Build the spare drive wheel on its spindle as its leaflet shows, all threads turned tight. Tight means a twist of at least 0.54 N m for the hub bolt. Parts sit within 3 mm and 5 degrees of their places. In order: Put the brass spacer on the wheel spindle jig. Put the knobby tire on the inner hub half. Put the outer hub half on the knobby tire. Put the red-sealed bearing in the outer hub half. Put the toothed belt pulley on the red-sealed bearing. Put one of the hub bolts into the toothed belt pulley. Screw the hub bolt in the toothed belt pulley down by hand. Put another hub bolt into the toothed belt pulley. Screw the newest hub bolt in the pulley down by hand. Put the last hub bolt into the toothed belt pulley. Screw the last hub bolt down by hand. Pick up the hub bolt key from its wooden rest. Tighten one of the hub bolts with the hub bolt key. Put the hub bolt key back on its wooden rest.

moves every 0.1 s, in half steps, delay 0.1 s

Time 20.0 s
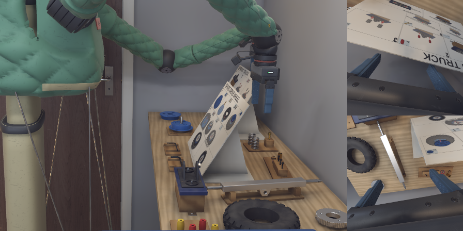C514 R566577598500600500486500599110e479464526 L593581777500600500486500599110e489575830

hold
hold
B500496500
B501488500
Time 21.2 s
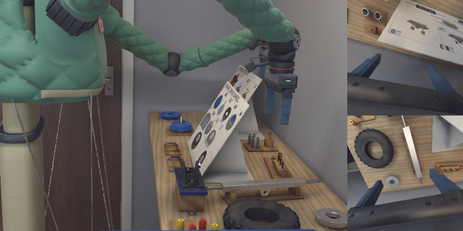C514 R573578569500600501486499599110e486464497 L600581748500600501486499599110e495575802

hold
hold
hold
hold
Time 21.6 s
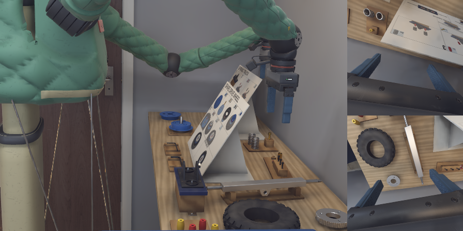C514 R573577570500600500486500599110e486464496 L600581749500600500486500599110e495575801

hold
R498496498 L498494498
R496480502e520482513 L496482502e508482494
R496462504e520464513 L496466506e508466494
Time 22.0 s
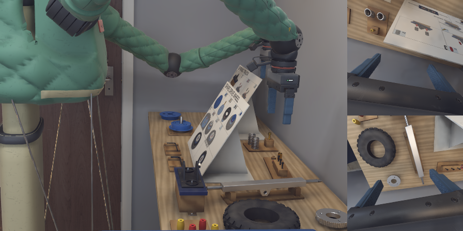C514 R573576568500600501486499599110e485463495 L600580747500600500486500599110e495574800

R496448506e518454513 L496452506e510456492
R494446504e516458511 L494448504e512456490
R496454500e518462511 L496454500e512458488
R498458498e520460511 L500458498e512458488
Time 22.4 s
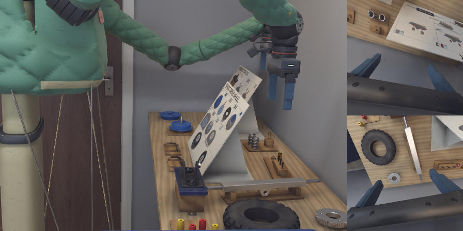C514 R573565569500600500486500599110e485454496 L599570748500600500486500599110e495565801

R498458500e520456513 L500458500e510456490
R498460500e520456513 L498460502e508458492
R496464502e524458513 L496466504e506460492
Re524474513 L496482504e506474492
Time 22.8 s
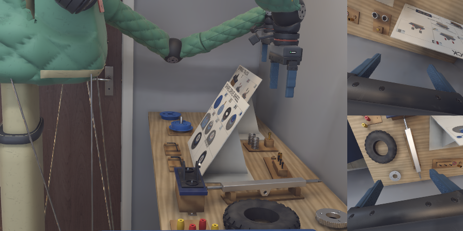C514 R574558569500600500486500599110e485445496 L600562748500600500486500599110e495556801

hold
hold
hold
R498494500
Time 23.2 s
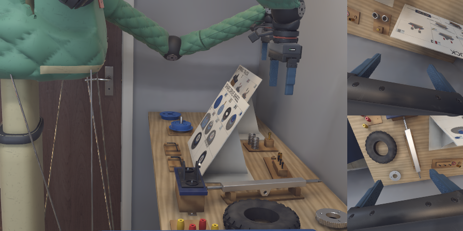C514 R573557569500600500486500599110e486444496 L600561748500600500486500599110e495555801

hold
hold
hold
R496494498 L496498502
R496492496
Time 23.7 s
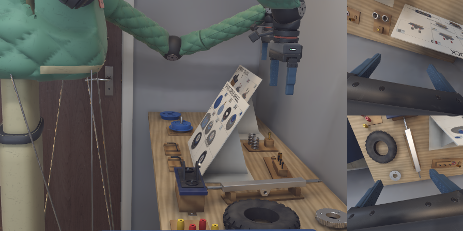C514 R573557569500600500486500599110e485444496 L600561748500600500486500599110e495555801

R496492494500502500500
R496494492
R496494488498504498500e512492510
R494492488e512488512
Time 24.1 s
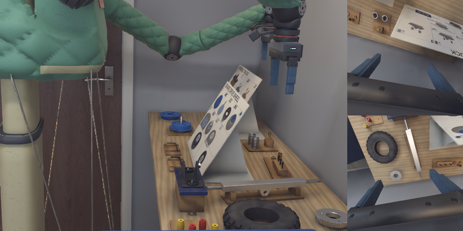C514 R573556567500600500487500599110e484445495 L600561748500600500486500599110e495555801

R494488488498504498500e510490510
R493488484e508494508
R493490482500504500500e506494506
R495488480500506500500e506494506
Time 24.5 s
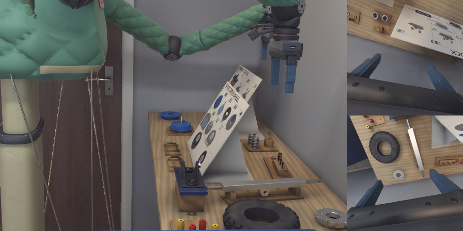C514 R573555564501600499490501599110e481444493 L600561748500600500486500599110e495555801

R493488478498506500500e506494506
R491488478498506498500e502492504
R491488478498506498500e502492504
R491488476498506498500e502494504
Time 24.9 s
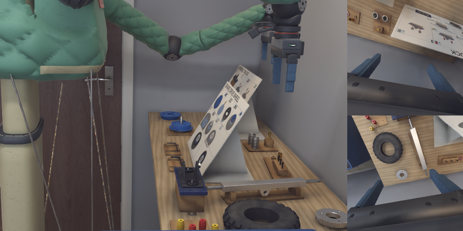C514 R572554559502600499494501600110e477443491 L600561748500600500486500599110e495555801

R489488474498506500500e502492504
R489488472500506500500e500494502
R489488472500508498500e496494500
R489488472498508498500e498496500
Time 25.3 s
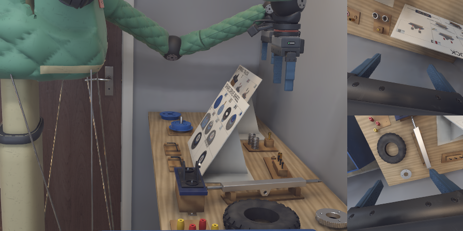C514 R571552553502600499499502600110e471443489 L600561748500600500486500599110e495555801

R487488472498508500500e498496500
R485488472500508500500e496494500
R485490470500508498500e494496500
R485490470500510498500e494496500
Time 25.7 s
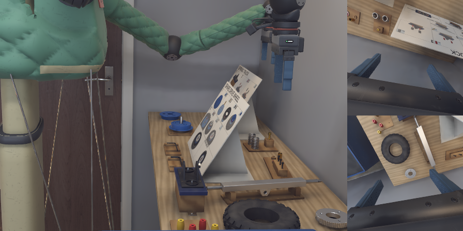C514 R569550546503600498505502600110e466444486 L600561748500600500486500599110e495555801

R483490471500510500500
R483490473500508500500
R483494471500510500500
R483494471500510500500e494504496
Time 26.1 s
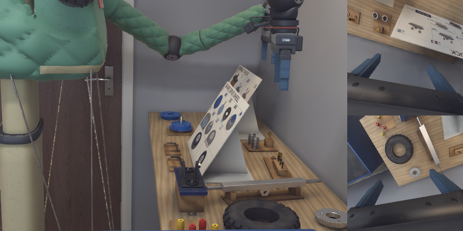C514 R566549540503600498512501599110e459446484 L600561748500600500486500599110e495555801

R481494475500510500500e496502498
R481496477500510498500
R481498477502508498500
R481498477502508500500e492518492
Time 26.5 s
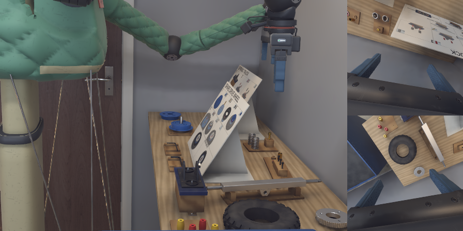C514 R563549534504600499520500598110e453447481 L600561748500600500486500599110e495555801

R481498479502510500500e494520492
R481500481502510500500e494528490
R481502483502508500500e490536486
R482506487502508502500e496544486
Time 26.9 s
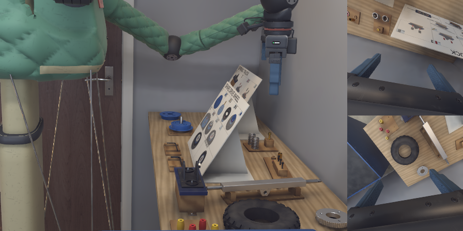C514 R560550529504600501527498596110e448449479 L600561748500600500486500599110e495555801

R482506489502508502500e496546486
R482506491504508500500e489550484
R484506495504508500500e491554484
R486508496504506500500e498556486
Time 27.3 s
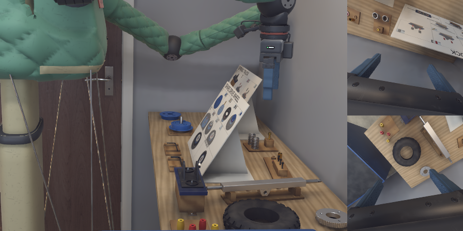C514 R557552526504600504533495594110e443454477 L600561748500600500486500599110e495555801

R488510498504506502500e502562486
R488510500504506502500e502566486
R488512502504506500500e498564486
R490510504504506500500e502564488
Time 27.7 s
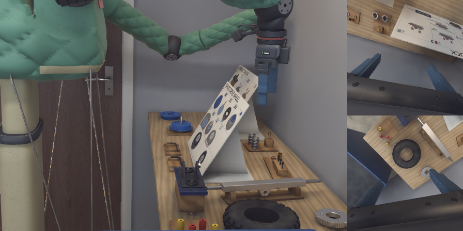C514 R555555525503600507537492592110e440461475 L600561748500600500486500599110e495555801

R492510508504506502500e508562490
R492512510504504502500e510560492
R494512512504504500500e508564492
R496510514504504500500e512562494
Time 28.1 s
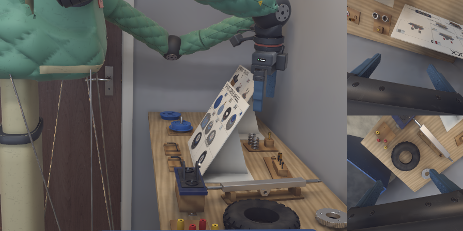C514 R554558527503599510541490591110e439468474 L600561748500600500486500599110e495555801

R497510518504502502500e518556495
R499510518504502502500e522556497
R501510520504502502500e520552497
R501508522504502502500e524550499
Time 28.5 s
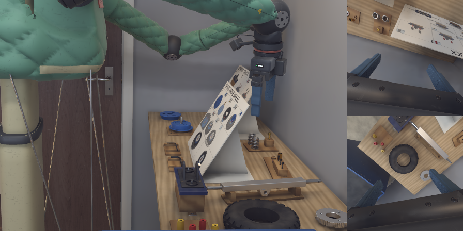C514 R554561530502599513543487589110e440476473 L600561748500600500486500599110e495555801

R501508524504502502500e524550499
R505506526e524546499
R503506526502500500500e528542501
R505504528504500502500e530540503
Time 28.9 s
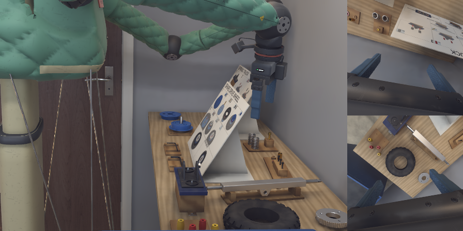C514 R555564535501599516544485589110e442482473 L600561748500600500486500599110e495555801

R507504528e534536505
R505504528e536534505
R505502528502500500500
R507500530
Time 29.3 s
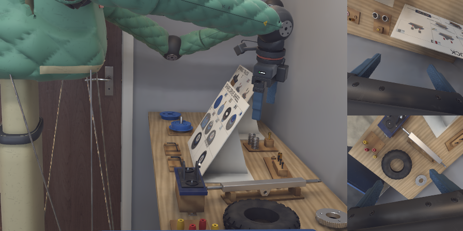C514 R557565541500598518544484588110e446486474 L600561748500600500486500599110e495555801

R509498530500498502500
R509496530e540530509 Le510498490
R509496528e538522509
R511494534500498500500e542520509
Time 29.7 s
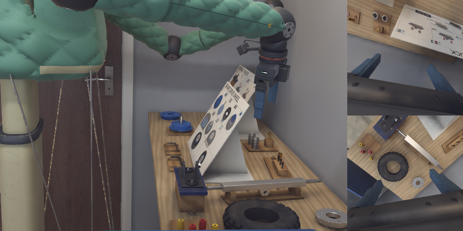C514 R559566546499598518544484588110e451490474 L600561748500600500486500599110e495555801

R511494536e546520510
R511492530500498500500e544516511
R509492528498498500500e542510509
R509490526498498500500e540508511
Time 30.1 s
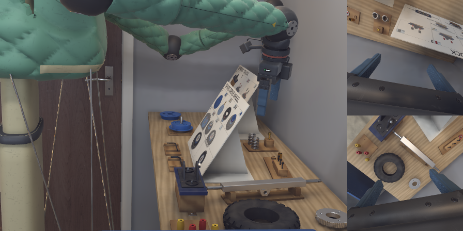C514 R562565553498598518542485589110e457492476 L600561748500600500486500599110e495555801

R509488526498498500500e540506511
R507490524498498500500e542504513
R507488522498498500500e540502513
R507488522496498500500e538500511
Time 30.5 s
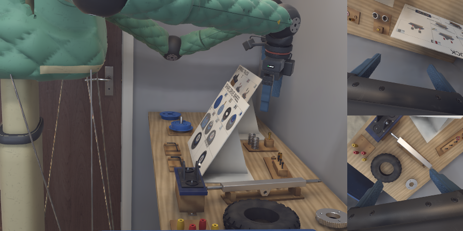C514 R565564558497599516541486590110e462492478 L600561748500600500486500599110e495555801

R509488522e540498513
R509486520496498500500e538494511
R507486516496498498500e536494513
R507484516496498498500e536496513
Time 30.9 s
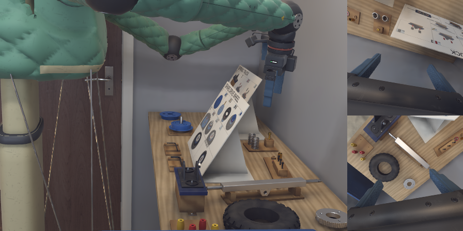C514 R567561562497599513540489591110e467490479 L600561748500600500486500599110e495555801

R507484516496498500500e536496513
R507486516496498500500e534494511
R504486514e534490513
R504484512496498498500e532488511
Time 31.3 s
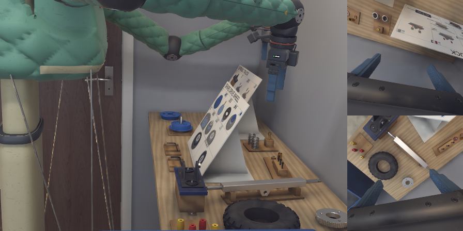C514 R569559565497599511539491592110e471488481 L600561748500600500486500599110e495555801

R504486510e532486513 Le510496492
R504486510496500498500e533490515
R504484510496500500500e528486513
R502484510496500500500
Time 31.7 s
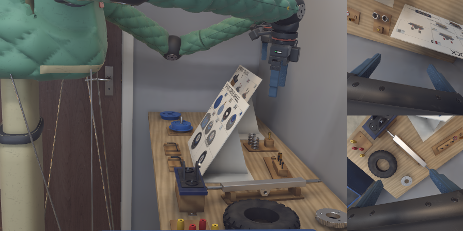C514 R571557567498600508538493592110e474485482 L600561748500600500486500599110e495555801

R502484508496500498500
R502486508496498498500e531488515
R502488506496498500500e528484513
R502488504496500498500e526486513
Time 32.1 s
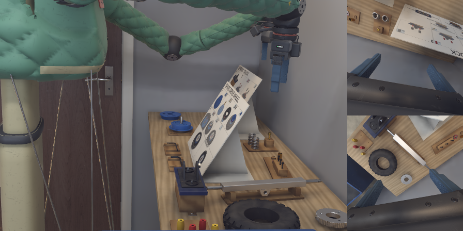C514 R572554568499600505537496593110e476483483 L600561748500600500486500599110e495555801

R500488504e522488511
R500486506498500500500
R502488504496500500500
R500492504
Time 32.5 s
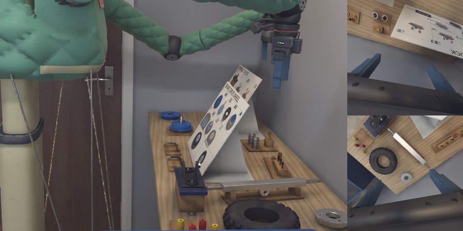C514 R573552569499600503537498593110e478481484 L600561748500600500486500599110e495555801

R500490504498500498500e518488509
R498490504498500498500
R498490502
R498492502498500500500
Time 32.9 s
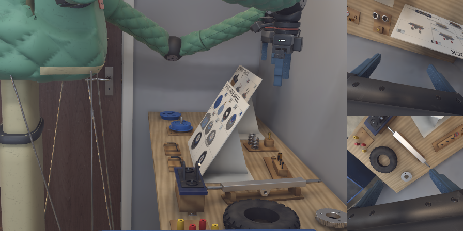C514 R573551569500600501537499593110e478480484 L600561748500600500486500599110e495555801

R498494502
R498494502
hold
hold
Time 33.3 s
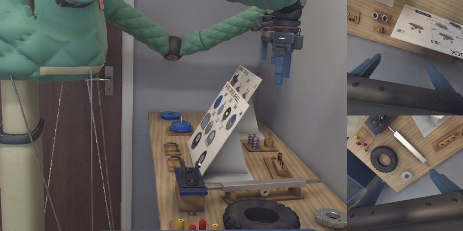C514 R574550569500600500537500593110e479479484 L600561748500600500486500599110e495555801

hold
hold
hold
R496494504
R494492504
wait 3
B499498501
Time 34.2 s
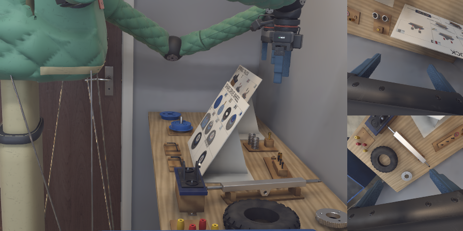C514 R573550569500600500537500593110e479479484 L600561748500600500486500599110e495555801

B497493506
B495486512
B492479518
B489473524
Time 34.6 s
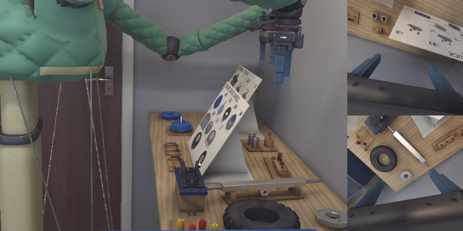C514 R575550570500600500535500594110e483480481 L597562749500600500483500599110e489555798

B487467530
B485461535
B484456539
B483452542
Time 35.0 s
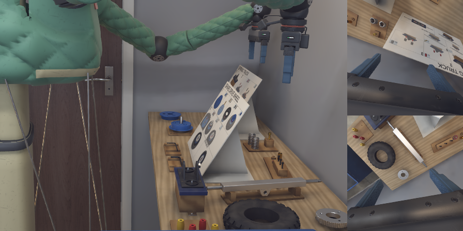C514 R579550571500600500526500597110e498480474 L584561752500600500474500596110e471555790

B482451543
B481449546
B482450545
B482451543
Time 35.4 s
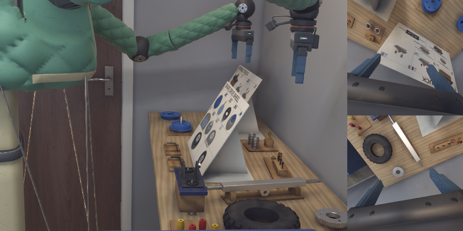C514 R587550574500600500512500599110e519479467 L567561753500600500461500592110e449555776

B482453541
B484456539
B486462534
B487466530
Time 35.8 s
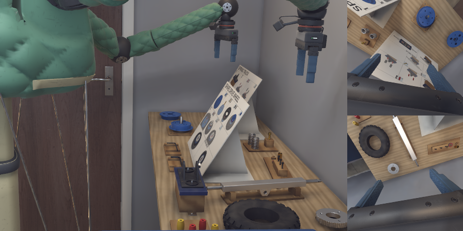C514 R592550577500600500500500600110e538479463 L550561753500600500450500587110e432555762

B489472525
B492480518
B494486513
hold
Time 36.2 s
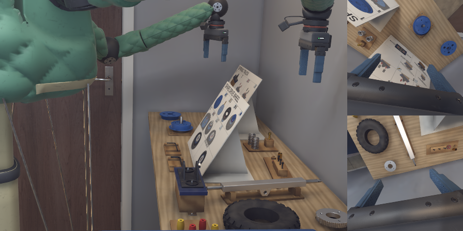C514 R595550579500600500493500600110e548479462 L542561752500600500444500583110e423555754

hold
hold
hold
hold
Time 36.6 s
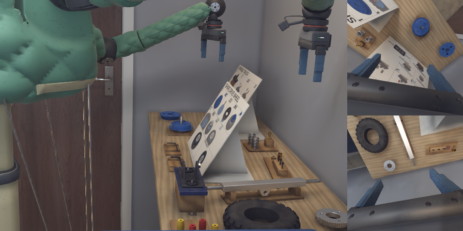C514 R595550580500600500493500600110e548479462 L541562753500600500444500583110e423555753

hold
R497510516500500500460
R499526541500502500460
R503544563500502500460 L496500505
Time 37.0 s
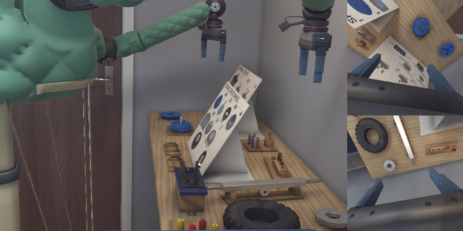C514 R595552582500600500493500600109e551479466 L541561752500600500444500583110e424555753

R502556578500502500460
R503560582499502497460
R503560582501502498462e556502600
R503560582
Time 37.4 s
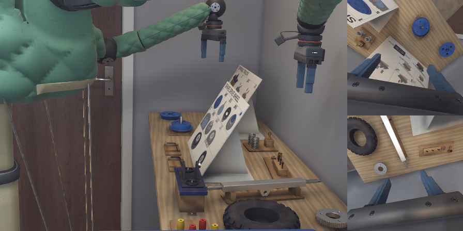C514 R597565599500600500495500600070e561479483 L541562752500600500444500583110e423556754

R502560580501504498500
R502560580
R503562582500502500500
R504562583500502500500e538526607
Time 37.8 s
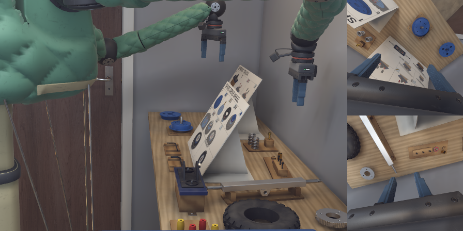C514 R598579617500600500497500600032e570483502 L541561752500600500444500583110e424556754

R504562585501504498500e534528614
R504560585e529534607
R503562582501502498500e522542606
R503560580501502498500e517542608 Le516500494
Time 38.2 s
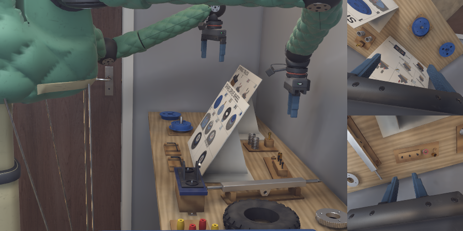C514 R599594636500600500499500600032e576489523 L541562752500600500444500583110e423556754

R503560582501504498500e513546609
R503558580e507550606
R503564582e502556608
R504566574501502498500e496558601
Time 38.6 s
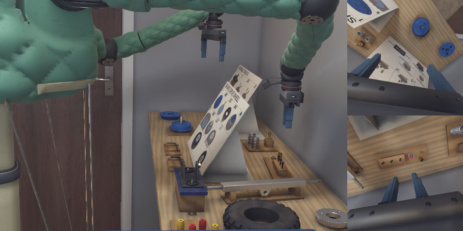C514 R601609654500600500501500600032e577498544 L541562752500600500444500583110e424556753

R504568561501504498500e492558595
R501564538e491554575
R500548515
R498524504
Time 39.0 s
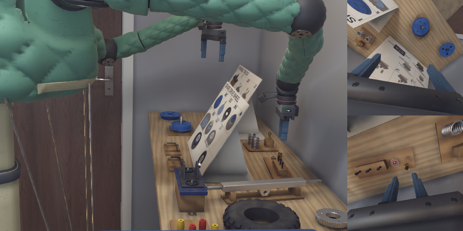C514 R601624665500600499503501600032e576506556 L541562752500600500444500583110e423556753

R499504497
hold
hold
R498498499
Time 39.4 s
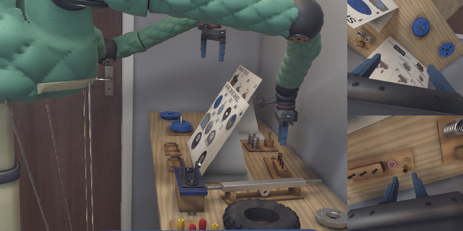C514 R601626666500600500503500600032e576507557 L540561752500600500444500583110e423556753

hold
hold
R501498498
hold
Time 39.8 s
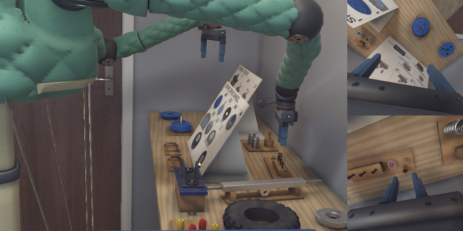C514 R601626666500600500503500600032e576507557 L541562752500600500444500583110e423556753

hold
hold
R496512500
R497528503
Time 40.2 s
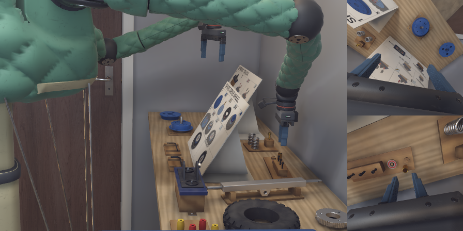C514 R602627666500600500503500600032e576508557 L540561752500600500444500583110e423556753

R497534501
R498530499
R496528498e492530532
R497522501502500501500e492526532
